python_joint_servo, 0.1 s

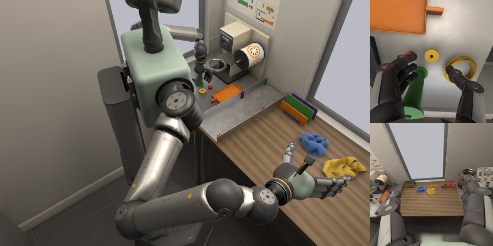R joints 110 136 -67 118 -58 41 171, 321 -552 673, 90 32 -29, 33 -94 -3, 126, tips 0 -75 145, 23 74 147, 0 74 147, -23 74 147. L joints 14 63 -31 83 -70 -21 106, 412 482 96, 2 -6 -100, -96 -29 0, 60, tips 0 40 145, 23 -38 147, 0 -38 147, -23 -37 146. Torso joints 941. Base. Camera -100 -846 1317, 18 64 -75, 95 -32 -4
right.servo_j([1.916, 2.381, -1.171, 2.068, -1.018, 0.714, 2.990])
right.gripper.move(0.126)
right.move_thumb(0.000, -0.075, 0.145)
right.move_index(0.023, 0.074, 0.147)
right.move_middle(0.000, 0.074, 0.147)
right.move_ring(-0.023, 0.074, 0.147)
left.servo_j([0.250, 1.095, -0.549, 1.448, -1.224, -0.362, 1.854])
left.gripper.move(0.060)
left.move_thumb(0.000, 0.040, 0.145)
left.move_index(0.023, -0.038, 0.147)
left.move_middle(0.000, -0.038, 0.147)
left.move_ring(-0.023, -0.037, 0.146)
torso.move(0.941)
base.move(0.000, 0.000, 0.000)

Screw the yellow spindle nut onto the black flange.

left.servo_j([0.253, 1.073, -0.561, 1.414, -1.203, -0.371, 1.826])
left.move_middle(0.000, -0.039, 0.147)
left.move_ring(-0.023, -0.038, 0.146)
